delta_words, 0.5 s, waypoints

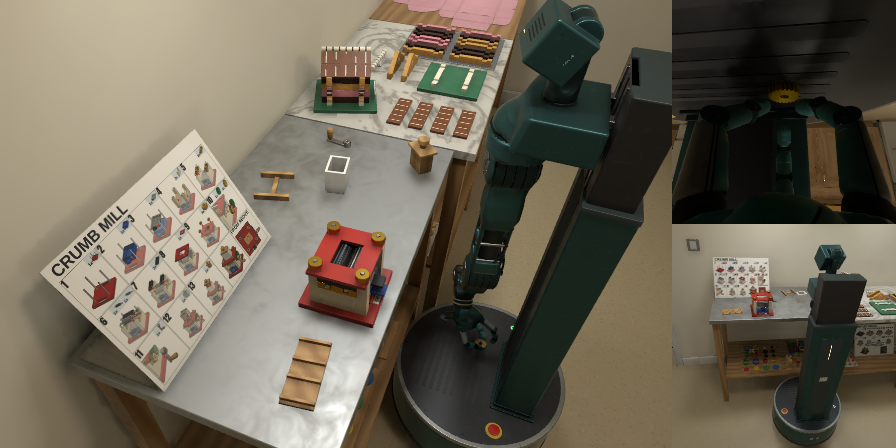R 483 1418 931, 57 77 -29, 73 -32 60, 36, tips 0 -28 152, 22 13 151, -22 13 151. Base. Camera 1700, 0 69 72, 100 0 0

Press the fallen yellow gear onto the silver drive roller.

R right 0 close 1t500501501i500501501m500501501 B500500500
